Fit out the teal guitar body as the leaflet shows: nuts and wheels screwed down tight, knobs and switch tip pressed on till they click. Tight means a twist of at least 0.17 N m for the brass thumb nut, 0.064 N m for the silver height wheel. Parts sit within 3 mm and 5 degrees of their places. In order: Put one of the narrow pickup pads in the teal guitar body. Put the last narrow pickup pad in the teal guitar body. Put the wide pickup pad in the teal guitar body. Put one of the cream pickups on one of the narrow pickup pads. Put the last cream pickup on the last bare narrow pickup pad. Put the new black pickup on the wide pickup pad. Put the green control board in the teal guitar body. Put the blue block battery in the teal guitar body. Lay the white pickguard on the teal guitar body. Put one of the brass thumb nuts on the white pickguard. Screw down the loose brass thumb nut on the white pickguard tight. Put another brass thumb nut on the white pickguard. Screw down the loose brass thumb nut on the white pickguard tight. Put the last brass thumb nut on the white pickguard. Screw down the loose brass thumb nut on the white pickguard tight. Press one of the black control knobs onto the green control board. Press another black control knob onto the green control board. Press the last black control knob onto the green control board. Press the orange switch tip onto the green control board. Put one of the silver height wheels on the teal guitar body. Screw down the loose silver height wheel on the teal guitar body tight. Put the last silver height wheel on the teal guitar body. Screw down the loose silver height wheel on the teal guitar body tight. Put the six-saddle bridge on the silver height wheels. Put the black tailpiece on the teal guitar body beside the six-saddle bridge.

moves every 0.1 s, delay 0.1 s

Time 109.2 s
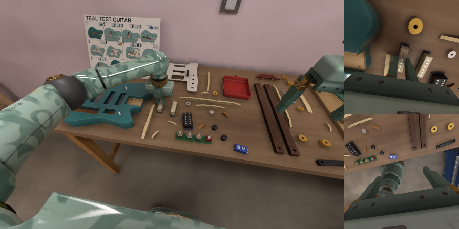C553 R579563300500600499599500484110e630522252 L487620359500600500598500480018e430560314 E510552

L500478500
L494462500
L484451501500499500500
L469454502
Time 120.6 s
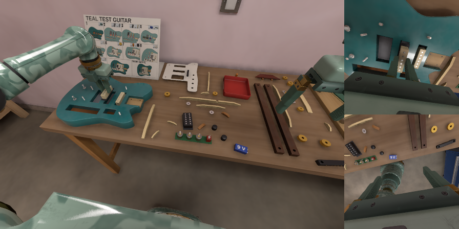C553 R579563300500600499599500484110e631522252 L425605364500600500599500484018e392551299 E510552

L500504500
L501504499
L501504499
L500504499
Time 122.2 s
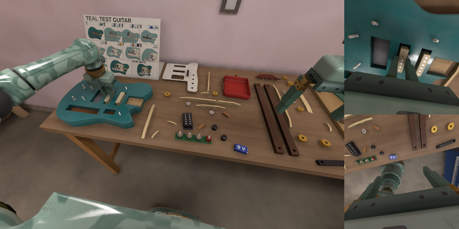C553 R579563300500600499599500484110e631522252 L425613364500600500599500485018e393555299 E510552

hold
L500500499500500500530
hold
hold
hold
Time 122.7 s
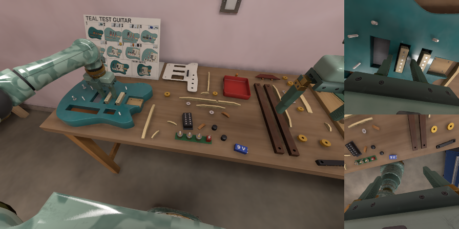C553 R579563300500600499599500484110e631522252 L425613364500600500599500485048e393555299 E510552

L501492500
L503479499
L516472494
L536475487500498500500
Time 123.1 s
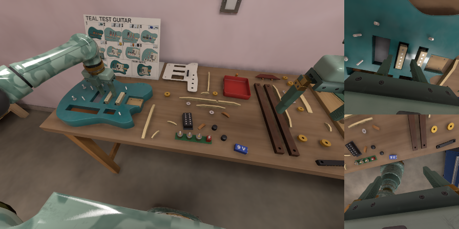C553 R579563300500600499599500484110e631522252 L426608364500600501599500485048e393553299 E510552

L551483483500497500500
L557491482499497500500
L558497481499497500500
L559499480499497500500
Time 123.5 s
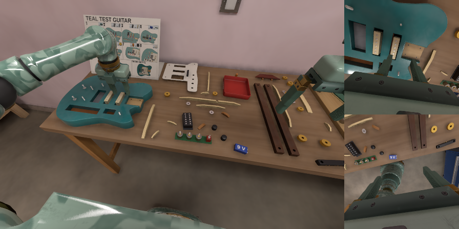C553 R579563300500600499599500484110e630522252 L448602357500600501599500489048e397550303 E510552

L559499480500497499500
L559500480500497499500
L559500480500496500500
L559499480500496500500e541501514
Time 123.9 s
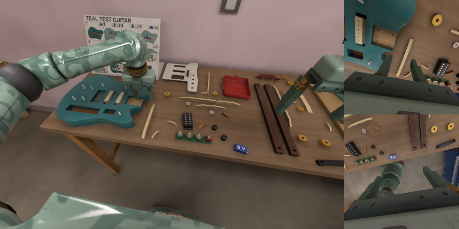C553 R579563300500600499599500484110e631522252 L473602349500600500600500494048e409549310 E510552

L560499480500497499500
L559500481500497499500
L557502481500497499500
L557505481500497500500
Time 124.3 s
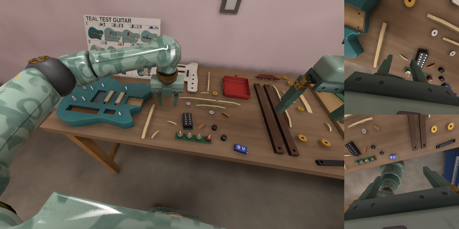C553 R579563300500600499599500484110e631522252 L499602341500600500600500499048e428549316 E510552

L545510485500498500500
L527516491500499499500
L512515496
L503508498
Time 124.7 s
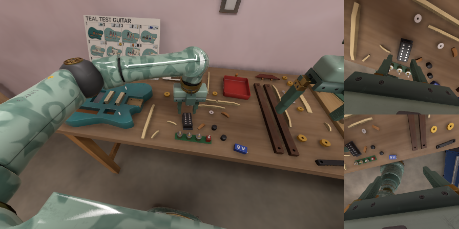C553 R579563300500600499599500484110e630522252 L515607336500600499600500502048e445550317 E510552

hold
hold
hold
L501513502
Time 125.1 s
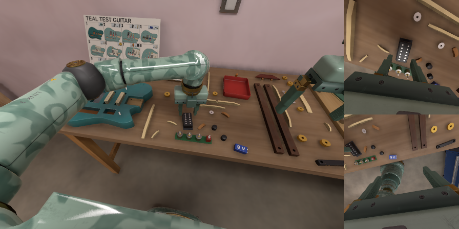C553 R579563300500600499599500484110e630522252 L516608335500600500600500502048e445552316 E510552

L503526504501499500500e507520495
L503530503
L502526501
L500515500
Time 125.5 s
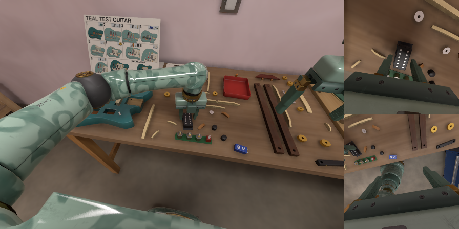C553 R579563300500600499599500484110e630522252 L517618337500600500600500503048e447558315 E510552

hold
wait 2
L500499500500500500460
L500500500500500500460
L500500499500500500460
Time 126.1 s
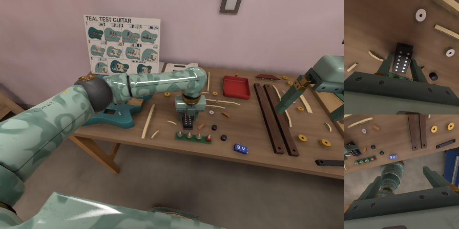C553 R579563300500600499599500484110e630522252 L517621337500600500600500503048e448560314 E510552

hold
hold
L500499500
L500499500500500500490
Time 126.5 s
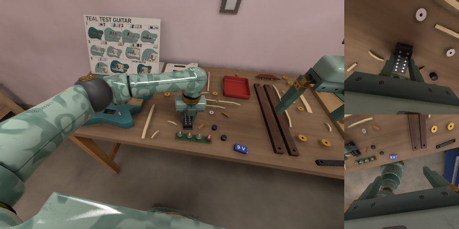C553 R579563300500600499599500484110e630522252 L517621337500600500600500503038e448560314 E510552

L500499500500500500490
L500492500500500500490
L500479500
L495464501500501500500
L487452503
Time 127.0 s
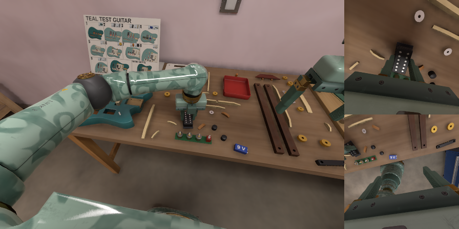C553 R579563300500600499599500484110e630522252 L517617337500600500600500503038e448558314 E510552

L473454507500501500500
L458466512499502500500
L447481515499503500500
L443492516499503500500e453500495
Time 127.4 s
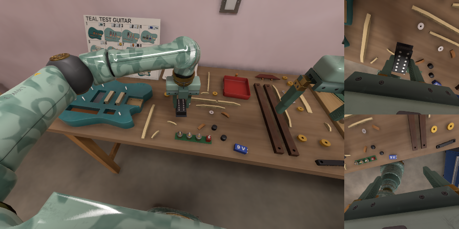C553 R579563300500600499599500484110e630522252 L506600340501600501600499500038e436547317 E510552

L441498516499503501500
L440500517500503501500
L440499517500503501500
L441499516500503501500
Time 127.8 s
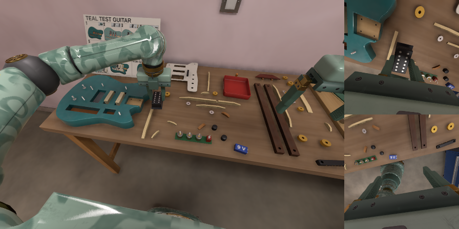C553 R579562300500600499599500484110e630522252 L482598347501600500600499496038e417547313 E510552

L441500516500503500500
L441500517500503500500
L441499517500503501500
L442499517500503501500e478503485
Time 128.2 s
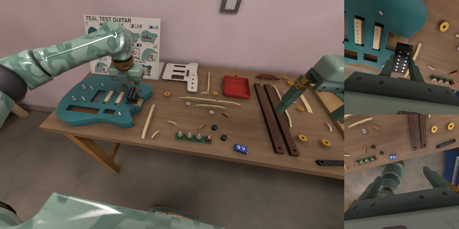C553 R579562300500600499599500484110e631522252 L456598354501600500600499491038e401547306 E510552

L442499517500503500500
L442499517500502500500
L442500516500502501500
L444503516500502501500
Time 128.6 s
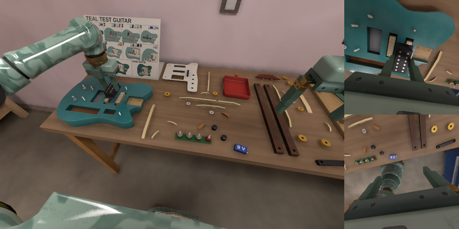C553 R579563300500600499599500484110e631522252 L431598362501600500599499487038e393548300 E510552

L455507513501502500500
L472513508
L486512504
L496506501500500501500
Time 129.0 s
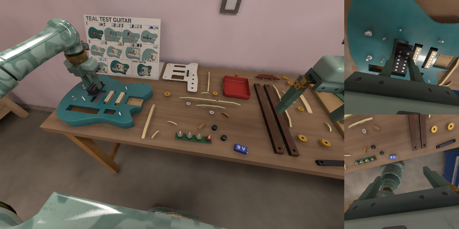C553 R579563300500600499599500484110e631522252 L412602367501600500599499484038e390550297 E510552

hold
hold
hold
L500500500
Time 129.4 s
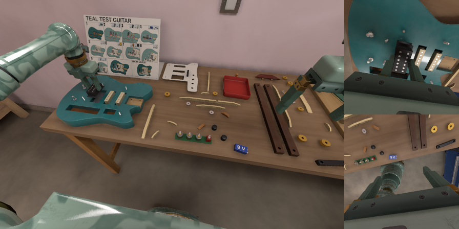C553 R579563300500600499599500484110e631522252 L411603367500600500599500484038e390550297 E510552

L500502500
L501503499
L501504498
L500504498501500500500
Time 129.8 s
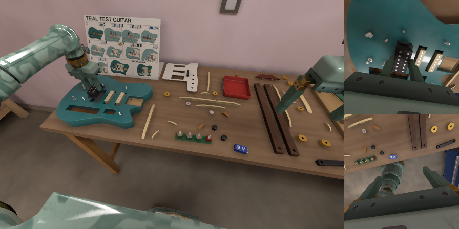C553 R579563300500600499599500484110e631522252 L411604367500600500599500484038e390551297 E510552

L500504499
L500503499
L500504499
L500504499
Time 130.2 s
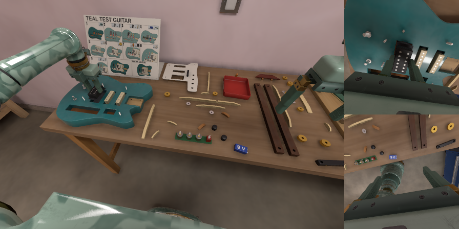C553 R579563300500600499599500484110e631522252 L411607367500600500599500484038e390552297 E510552

L500504499
L500504499
L500504500
L500504500
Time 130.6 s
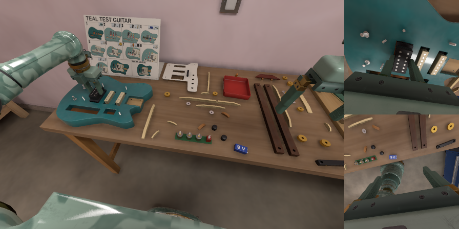C553 R579563300500600499599500484110e631522252 L411609367500600500599500484038e390553297 E510552

L500504500
L500505499
L500505499
L500505499
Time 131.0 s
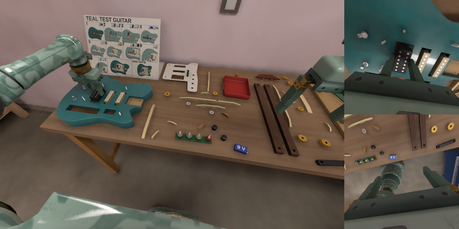C553 R579563300500600499599500484110e631522252 L411612367500600500599500484038e390554297 E510552

L500504500
L501503500
hold
hold
